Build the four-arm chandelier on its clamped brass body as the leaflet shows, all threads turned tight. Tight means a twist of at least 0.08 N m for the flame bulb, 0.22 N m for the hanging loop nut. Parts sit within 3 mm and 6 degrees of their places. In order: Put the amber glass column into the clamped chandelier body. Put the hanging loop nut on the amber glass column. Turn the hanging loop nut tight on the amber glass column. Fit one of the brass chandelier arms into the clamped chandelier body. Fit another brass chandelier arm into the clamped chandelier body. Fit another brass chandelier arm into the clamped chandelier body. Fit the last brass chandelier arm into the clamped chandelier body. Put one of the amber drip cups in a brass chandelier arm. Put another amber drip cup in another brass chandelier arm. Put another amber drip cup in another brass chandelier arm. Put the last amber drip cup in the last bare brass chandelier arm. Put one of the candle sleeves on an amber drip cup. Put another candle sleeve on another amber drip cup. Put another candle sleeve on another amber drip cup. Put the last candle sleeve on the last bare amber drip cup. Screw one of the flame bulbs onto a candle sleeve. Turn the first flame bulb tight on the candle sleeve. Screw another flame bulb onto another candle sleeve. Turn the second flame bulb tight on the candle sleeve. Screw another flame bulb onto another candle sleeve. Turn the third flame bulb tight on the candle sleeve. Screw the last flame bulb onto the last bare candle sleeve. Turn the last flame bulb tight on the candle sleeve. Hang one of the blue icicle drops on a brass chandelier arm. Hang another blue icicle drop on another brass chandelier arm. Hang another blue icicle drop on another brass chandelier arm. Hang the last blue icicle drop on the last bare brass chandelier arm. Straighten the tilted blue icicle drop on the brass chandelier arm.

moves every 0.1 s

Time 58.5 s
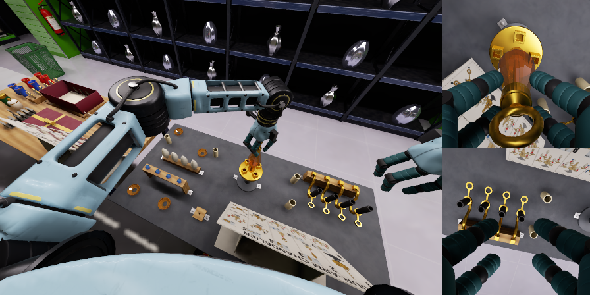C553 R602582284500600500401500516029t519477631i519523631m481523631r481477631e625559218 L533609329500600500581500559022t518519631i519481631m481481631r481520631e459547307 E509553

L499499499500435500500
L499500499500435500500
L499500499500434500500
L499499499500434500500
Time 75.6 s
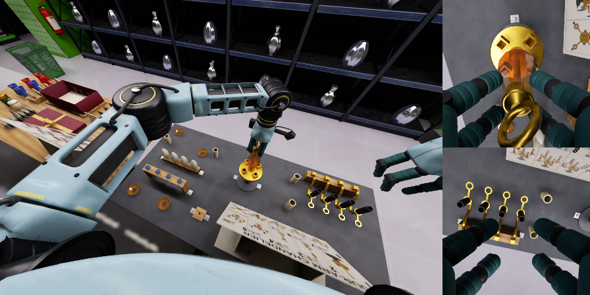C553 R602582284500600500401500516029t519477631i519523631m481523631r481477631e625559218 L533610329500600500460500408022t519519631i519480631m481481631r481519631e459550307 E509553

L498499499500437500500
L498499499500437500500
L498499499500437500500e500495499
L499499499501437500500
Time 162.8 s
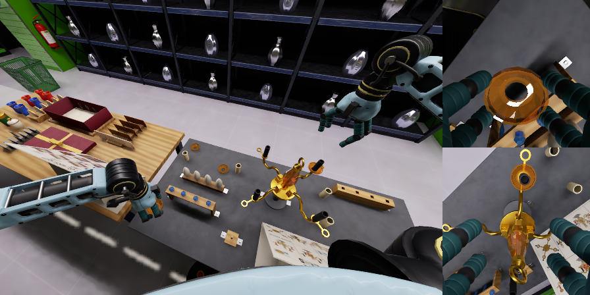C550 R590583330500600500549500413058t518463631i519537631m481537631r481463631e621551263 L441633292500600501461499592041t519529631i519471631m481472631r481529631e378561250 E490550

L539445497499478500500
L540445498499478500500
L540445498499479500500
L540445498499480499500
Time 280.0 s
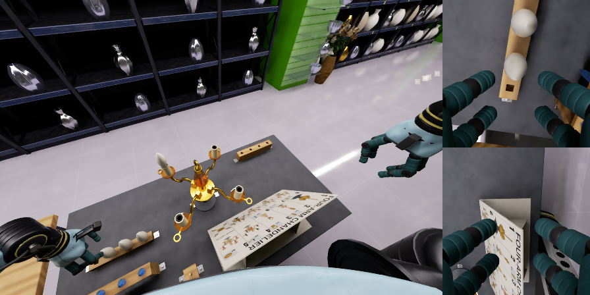C550 R605583302500600500543500410033t518475631i519524631m481524631r481476631e623544229 L394646260500600500558500419036t519526631i519474631m481474631r481526631e375551198 E490550

hold
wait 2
L500500501
hold
hold
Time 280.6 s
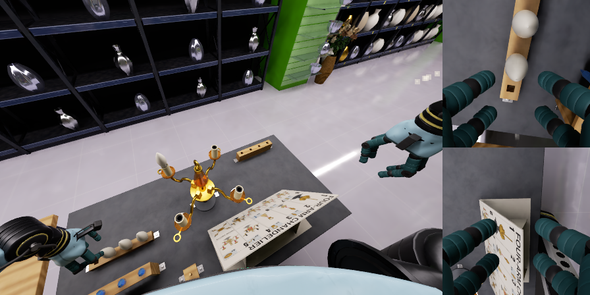C550 R605583302500600500543500410033t518475631i519524631m481524631r481476631e623544229 L394646261500600500558500419036t519526631i519474631m481474631r481526631e375551198 E490550

hold
hold
L501510499t500496500i500505500m500504500r500496500
L501521499
L501530499t500498500i500501500m500501500r500499500
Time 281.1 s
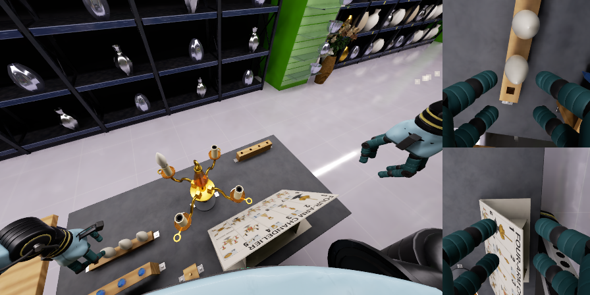C550 R605583302500600500543500410033t518475631i519524631m481524631r481476631e623544229 L394649261500600500558500419030t519524631i519477631m481476631r481523631e374551201 E490550

L500534499t500497499i500506498m500506499r500493498
L500533499t500501500i500501500m500500501r500499500
L500530499t500496499i500508498m500507498r500492498
L500523499t500491498i500514496m500513496r500487496
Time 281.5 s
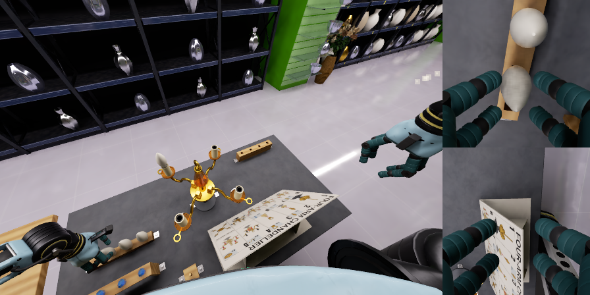C550 R605583302500600500543500410033t518475631i519524631m481524631r481476631e623544229 L394661260500600500558500419026t519522630i519480630m481479631r481520630e372554209 E490550

L501517499t500488497i500517494m500517494r500483494
L501509499t500503502i500494502m500496502r500506502
Li500488504m500489504r500512504
L500504499500500499500t500509502i500485504m500487504r500514504
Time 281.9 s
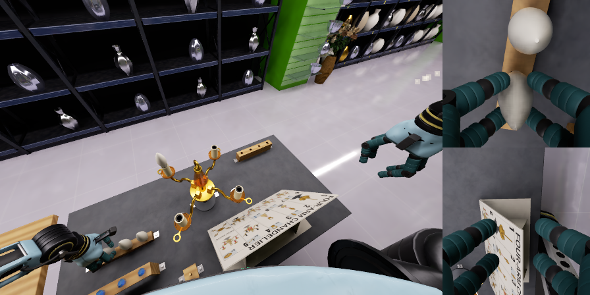C550 R605583302500600500543500410033t518475631i519524631m481524631r481476631e623544229 L394665261499600500558500419019t519519631i519484630m481483630r481517630e371556212 E490550

Lt500503500i500490502m500491502r500507502
Li500497500m500498500r500501500
L500499499i500501500m500501500
Lt500495500i500506499m500506499r500494499
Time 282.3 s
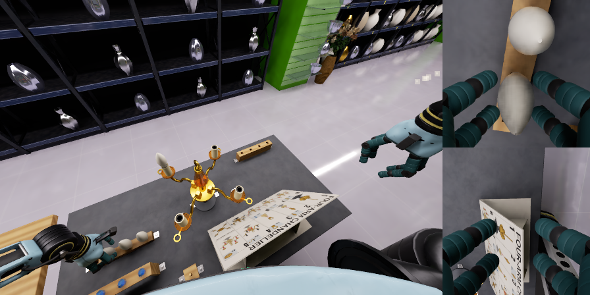C550 R605583302500600500543500410033t518475631i519524631m481524631r481476631e623544229 L394665261500600500558500419030t519522631i519476631m481477632r481523631e372556212 E490550

Li500505500m500506500r500494500
Lt500495500i500505500m500506500
Lt500495500i500505500m500505500r500495500
Lt500495500i500505500m500506500r500495500
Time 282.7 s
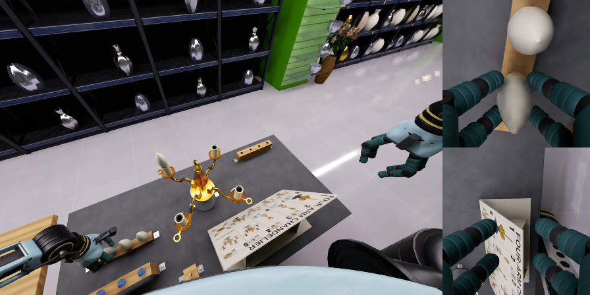C550 R605583302500600500543500410033t518475631i519524631m481524631r481476631e623544229 L394665260500600500558500419018t519516631i519482631m481483631r481517631e372556212 E490550

Lt500495500i500505500m500506500r500495500
Lt500501500i500505500m500501500r500495500
Lt500499500i500501500m500502499r500499500
Lt500494498i500507497m500510496r500492497
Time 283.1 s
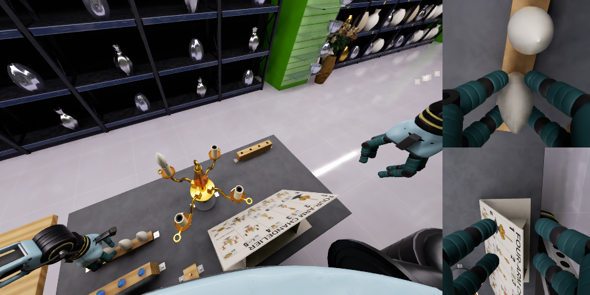C550 R605583302500600500543500410033t518475631i519524631m481524631r481476631e623544229 L394665261500600500558500419013t519515631i519485632m481485632r481513632e372556212 E490550

Lt500488496i500514494m500517493r500486494
L500498499t500486494i500519491m500521490r500480490
L500488499
L500475501r500483491
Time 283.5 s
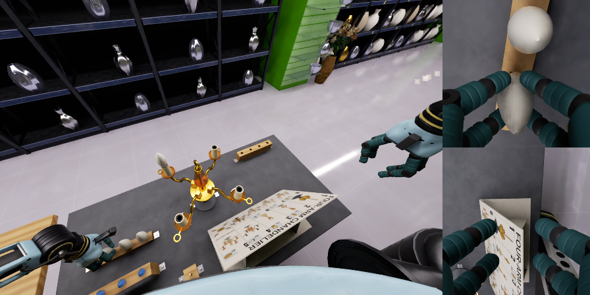C550 R605583302500600500543500410033t518475631i519524631m481524631r481476631e623544229 L394664260500600500558500419006t519510630i519488630m481489630r481510630e372555211 E490550

L501462505500499500500t499490495
L503454510500497500500
L509449519500492500500e504496486
L515448526500487500500
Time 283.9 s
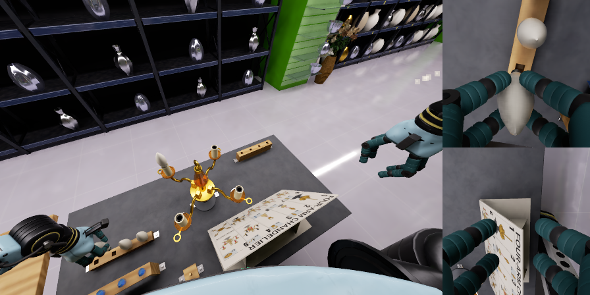C550 R605583302500600500543500410033t518475631i519524631m481524631r481476631e623544229 L396649264500600500561500421006t519510630i519488630m481489630r481510630e373552204 E490550

L524450531500483500500
L532453531500480500500
L540458529500478500500
L545461526500476500500
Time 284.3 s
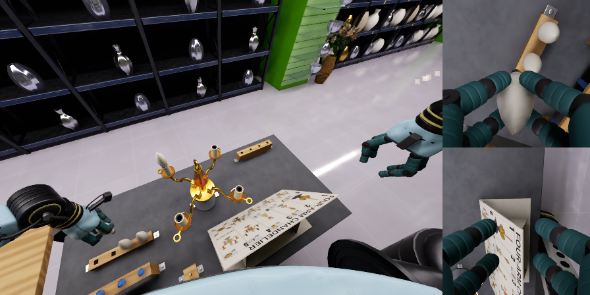C550 R605583302500600500543500410033t518475631i519524631m481524631r481476631e623544229 L406631275500600501578500437006t519510630i519488630m481489630r481510630e372553210 E490550

L550464523500475500500
L553467521500473499500e499499555
L556470519501472499500e503494560
L558473516501471500500e508492563
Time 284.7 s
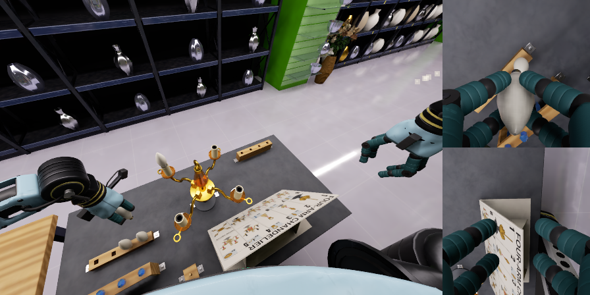C550 R605583302500600500543500410033t518475631i519524631m481524631r481476631e623544229 L424620283500600501594500466006t519510630i519488630m481489630r481510630e371553229 E490550

L559475513501471500500
L561477511500470499500
L561478510500470499500
L562480509500470499500
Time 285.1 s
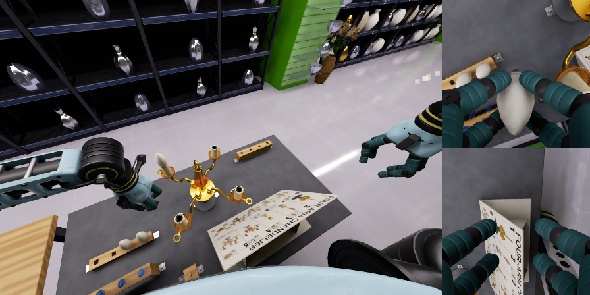C550 R605583302500600500543500410033t518475631i519524631m481524631r481476631e623543229 L446611287499600501600501502006t519510630i519488630m481489630r481510630e378551253 E490550

L562482509501470499500
L563483508501471499500e547489555
L564485507501471499500e551490550
L564486507501472499500e555490544
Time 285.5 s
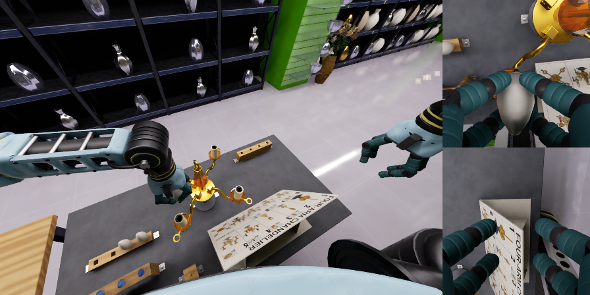C550 R605583301500600500543500410033t518475631i519524631m481524631r481476631e623543229 L468605291498600501593501537006t519510630i519488630m481489630r481510630e395547273 E490550

L564488506501473499500
L564490507501475499500
L564491507500476499500
L564493508500478499500
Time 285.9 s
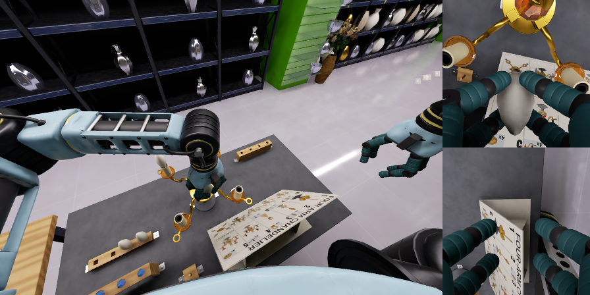C550 R605583301500600500543500410033t518475631i519524631m481524631r481476631e623543229 L492601293497600501576502565006t519510630i519488630m481489630r481510630e417544286 E490550

L563496510501480499500
L560499512501483499500
L549502512501487499500
L536503511501491499500
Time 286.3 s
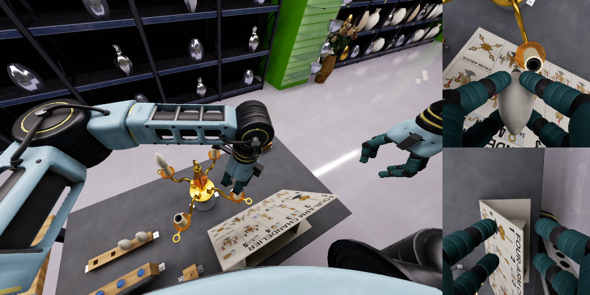C550 R604583301500600500543500410033t518475631i519524631m481524631r481476631e622543229 L513600297496600500560503580006t519510630i519488630m481489630r481510630e438544289 E490550

L520503507
hold
hold
hold
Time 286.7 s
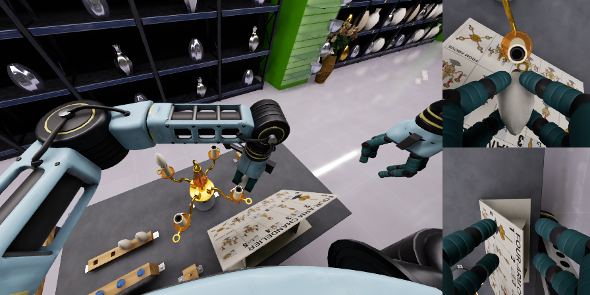C550 R604583301500600500543500410033t518475631i519524631m481524631r481476631e622543229 L518601299497600500557502582006t519510630i519488630m481489630r481510630e444544289 E490550

L499500500501500499500
hold
hold
hold
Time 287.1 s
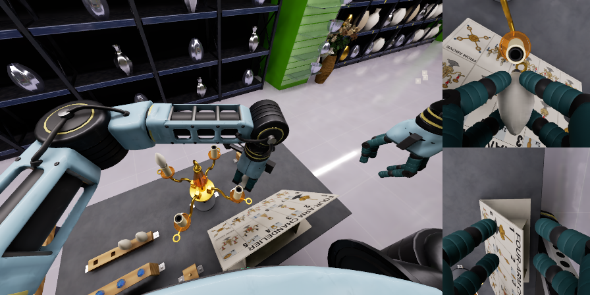C550 R604583301500600500543500410033t518475631i519524631m481524631r481476631e622544229 L519601300498600501557501582006t519510630i519488630m481489630r481510630e444544289 E490550

hold
L498499498
hold
L498499498
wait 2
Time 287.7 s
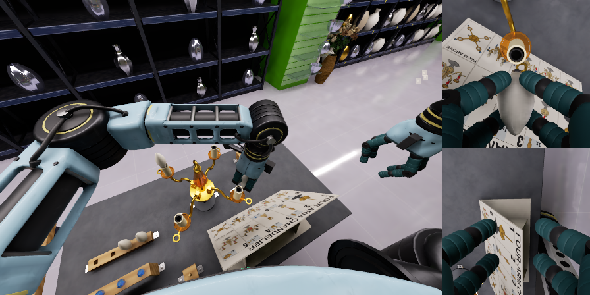C550 R604583301500600500543500410033t518475631i519524631m481524631r481476631e623543229 L518601299498600501557501582006t519510630i519488630m481489630r481510630e443544289 E490550

hold
L493505502499500500500
L488511506
L487516506
L491517504
